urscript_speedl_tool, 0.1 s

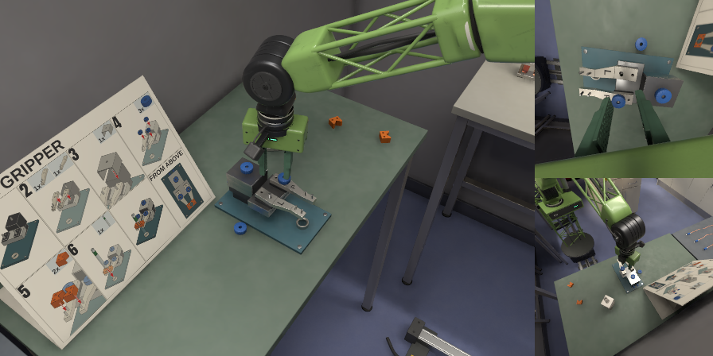R 6 729 693, 0 100 0, -97 0 23, 37. Base. Camera 844, -1 73 68, 100 1 0

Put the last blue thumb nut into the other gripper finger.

speedl(in_tool([0.044, 0.047, -0.010, -0.02, 0.00, -1.55]), a=5)
rq_move(165)
set_base([0.000, 0.000, 0.00])
